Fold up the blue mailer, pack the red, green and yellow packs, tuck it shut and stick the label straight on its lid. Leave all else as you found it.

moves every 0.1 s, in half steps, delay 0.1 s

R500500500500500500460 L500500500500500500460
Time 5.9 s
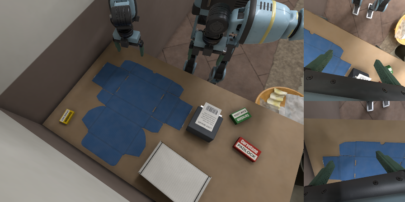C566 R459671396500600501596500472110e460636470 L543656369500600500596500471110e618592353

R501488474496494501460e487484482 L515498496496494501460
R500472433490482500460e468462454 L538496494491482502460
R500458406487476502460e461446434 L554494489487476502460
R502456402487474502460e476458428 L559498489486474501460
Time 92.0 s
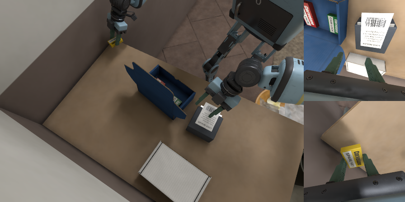C566 R435678420468592477559500419043e503641489 L537660314456587479568517428059e632595298

R579492421500494500500 L502500499500500500495
R577492423500494500500
R575494424500494500500 L500500500500500500495
R572494426500494500500
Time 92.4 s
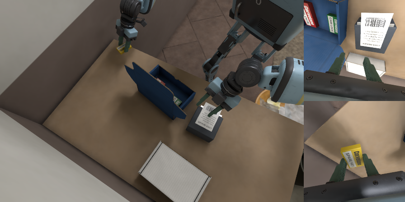C566 R450677405469592476561500421043e505645483 L538660314456587479568517428049e632595298

R574494425499492498500 L500500500500500500495
R574492422499492498500 L500500500
R576492421500494500500e507504442 L500500500500500500495
R574492425500494500500 L496500495
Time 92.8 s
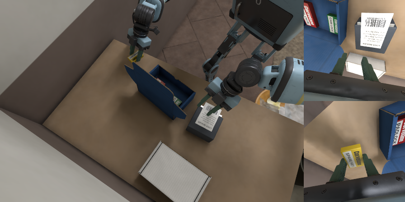C566 R466676389471592474565500424043e507648472 L538660314456587479568517428039e632595298

R574492425500494500500 L477500472500500500495
R574490425500494500500 L457500449500498500500
R575492424500494500500 L449500438500498500495
R574494425500494500500 L452500439
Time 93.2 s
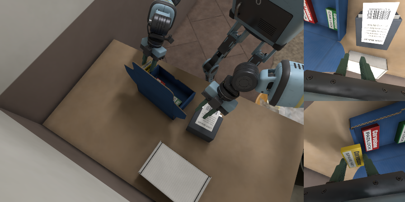C566 R482674373471592473569500427043e510648458 L533660309456587479568517429029e630596299

R574494422500494500500 L469500461498500501495
R571496427500494500500
R555518444 L500500500500500500495
R538538464497496500500
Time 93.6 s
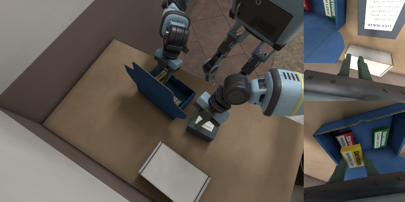C566 R498673356473592472572500430043e516648443 L526661300456587478568517429019e625597300

R518532484 L500500500500498500496
hold
R499500498500500500500 L500498500500500500497
hold
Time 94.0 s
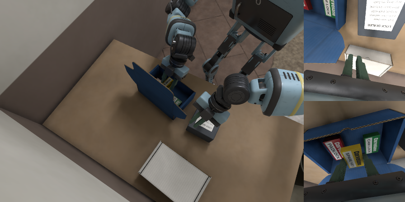C566 R503678351473592471573499431043e519650440 L526661300456587478569517429010e625597300

L500500500500500500497
R500504500e496496501
R502530499e502504503
R503560498
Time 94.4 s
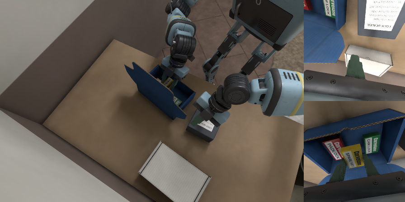C566 R503679351473592471573500431043e519650440 L526660300456587478569517429000e625597300

R504580499
R502580499
R500564500
R500542500
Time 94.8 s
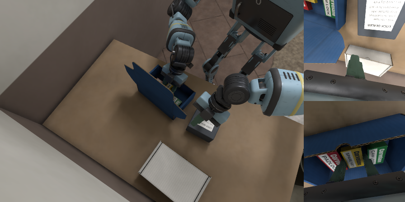C566 R503694351473592471573500431043e522654442 L526661300456587478569517429000e625597301

R500520500
hold
hold
R501502502500500500510
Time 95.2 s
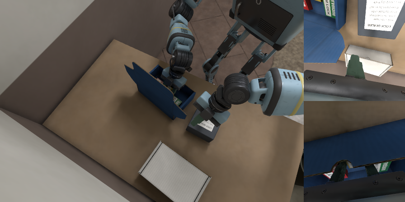C566 R503699351473592471573500431043e524656443 L526660300456587478569517429000e625597301

R501502502500500500508
R500502500
hold
R500492500
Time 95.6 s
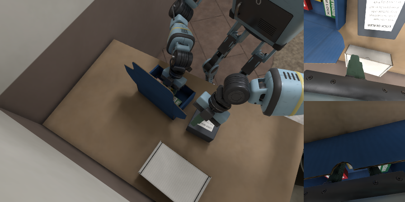C566 R503700351473592471573500431051e524656443 L526661300456587478569517429000e625597301

R500462500 L497500502
R500430500 L495502504
R498412501e477468490
R492414506e474466495 L498500501
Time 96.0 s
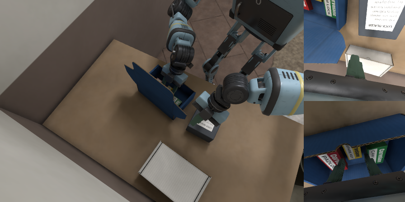C566 R503689351473592471573500431051e522654442 L525661301456587478569517429000e624597301

R470426523499500498500
R444442542495500496500
R427452552492500496500
R420458557492498496500
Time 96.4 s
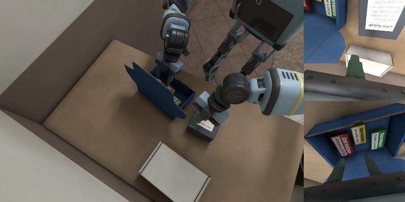C566 R495674357474591468573497431051e516649445 L525661301456587478569517429000e624597301

R419464558492498496500
R417464559490498497500
R415466553490498497500
R411468549492498496500
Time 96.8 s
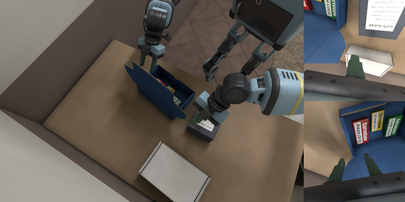C566 R477666370477590462574490433051e508646458 L525661301456587478569517429000e624597301

R403474534493498498500
R399480518493500498500
R396488498493500498500
R402494486494500499500
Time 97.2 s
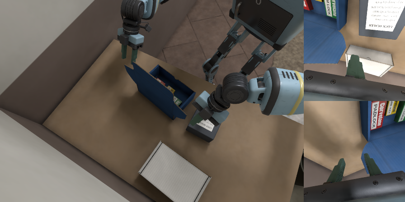C566 R457661376480588457574485435051e504640462 L525661301456587478569517429000e624597301

R438500487
hold
hold
L500500500
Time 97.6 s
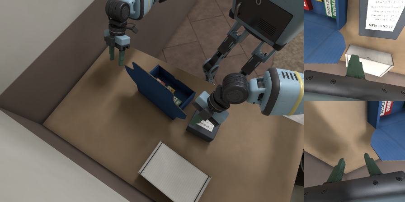C566 R446661374481587455574483435051e502634456 L525661301456587478569517429000e624597301

R500500500500500500460
R507500492500500500460 L498502501
R514500485500500500460 L497500502
R518500481500500500470 L495500504
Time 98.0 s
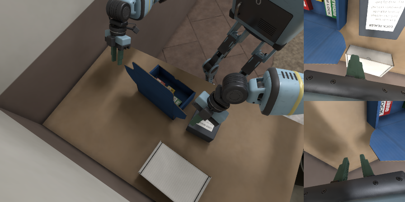C566 R447660373480587455574483435023e503634456 L525661301456587478569517429000e624597301

R520500483 L495500504
R520500483 L496500505
R518502481 L496500505
R520500483 L491500512
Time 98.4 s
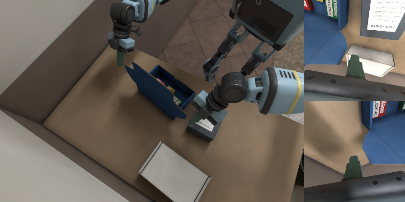C566 R451660369480587455574483435000e504635454 L524661302456587478569517429000e623597301

R524500485e500502500 L486500518
R522500489 L486500521
R518500497 L493500518
R520500507 L506500521
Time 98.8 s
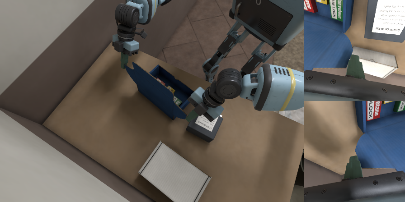C566 R455661366480587455574483435000e504635453 L522661305456587478569516429000e620597302

R528500514 L514500529
R535500517 L515500536501502502500e506492498
R537500513 L511500539e504490499
R540500507 L508500541
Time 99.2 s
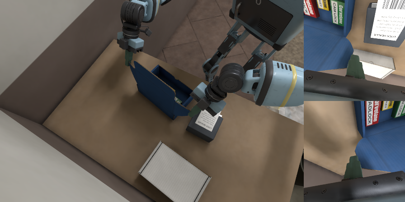C566 R460661370479587455574484434000e504638458 L525661310456587477569516430000e621596302

R545500504 L503500545
R549500499 L497500550
R551502495499498498500 L491500552
R549502486 L483502550
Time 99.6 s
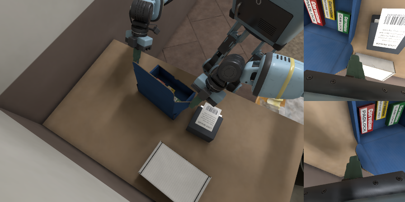C566 R469660371480587455574484435000e505642461 L526661319456587478569516429000e620595303

R548502477 L474502549
R543502468 L465500541
R536500461 L459500533
R525500454 L452500523
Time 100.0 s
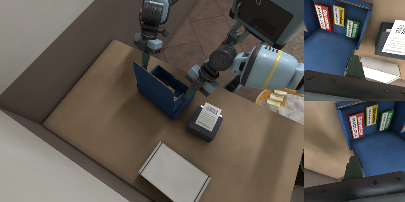C566 R479660366480587455574483435000e507644459 L520661329456587478569517429000e613595306

R516500458 L458500514
R499500498 L500500497
R481500542 L544502482
R460500557 L558500464
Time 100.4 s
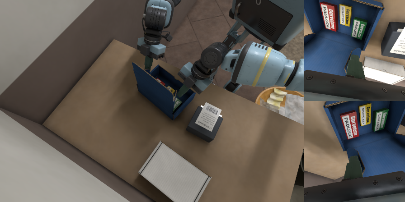C566 R480660362480587455574483435000e509644453 L516661330456587478569517429000e607596310

R448500551 L553500451e559492469
R438500544 L546500441
R439502535 L540502443
R461502521 L524502462
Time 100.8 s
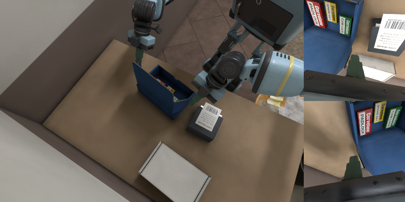C566 R469660373480587455574483435000e506643462 L528661319456587478568517429000e620595303

hold
R498498501
hold
hold
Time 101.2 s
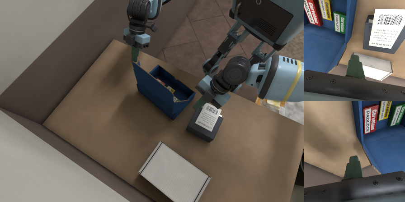C566 R466660374481587455574483435000e505642464 L529661316456587478568517429000e624595301

hold
R497490492496514495540 L503460518
R492480486493528488540 L505422536497498500500
R491474484491532484540 L499404543496498498500
R492478483491532484531 L488410541496500495500e474444522
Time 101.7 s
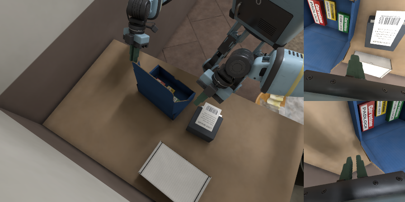C566 R465658373479587455567478429019e505642462 L530652320456587477569516429000e624591302

R490476483492534486500 L465416533494500495500
R491478484492534486500 L441430524492498493500
R491478484491534484500 L421442514491496494500
R490476483492532486500 L410454507491498494500
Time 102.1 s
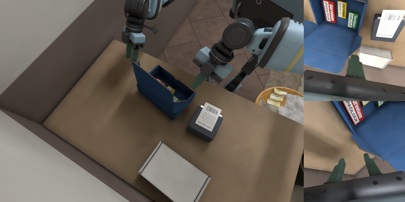C566 R463653369478586454544467416050e506640456 L523635327459587473570510429000e615581308

R491474482492532486500 L405462503491498494500
R492476483492532486500 L407468502492498496500
R491476484492532486500e499484478 L422486503492498496500
R491478484490530487500e498482481 L444502502493498498500
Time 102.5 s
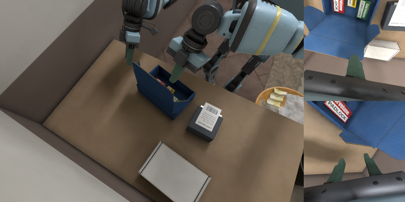C566 R461648366477586455519458411050e507637450 L503626328464587467571503430000e597578323

R496486491494520492500e500490487 L470508500
L490502497
hold
R500500500
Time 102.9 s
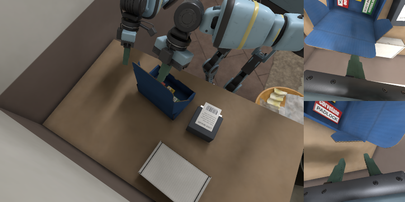C566 R460645364475586455502454411050e506635447 L495627329465587464572500431000e590580330

hold
hold
L499500498
R497500500 L498500497
hold
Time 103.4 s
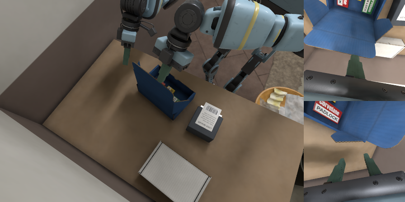C566 R460645364475586455503454411050e506635447 L495627328465586464572500431000e590580330

hold
hold
L500508500
L499514498
L498518497
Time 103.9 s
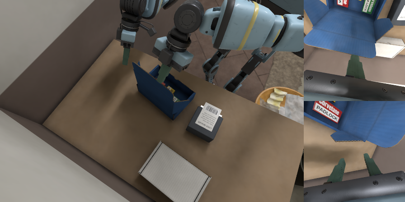C566 R460645364475586455503454411050e506635447 L495627328465587464572500431000e590581330

L499518498
L509518508
L519520518
L525524524
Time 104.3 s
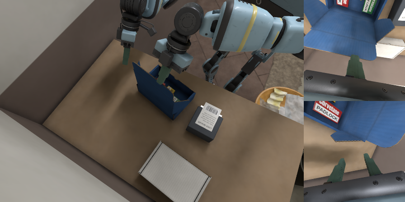C566 R460645364475586455503454411050e506635447 L496629328464586463572501431000e590581329

L525526524
L524528522
L524530522
R499500498 L528536527
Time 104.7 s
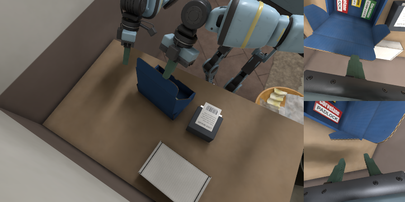C566 R460645364475586455503454411050e506635447 L501629334464586463572501431000e593579326

L529542528
L529550528
L526554525
L519556518
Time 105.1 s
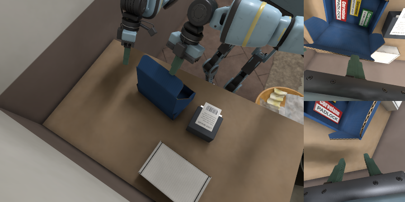C566 R460645364475586455503454411050e506635447 L507635340464586463572500431000e595580324

L513558510e496516498
L502560499
L490560487
L482556479
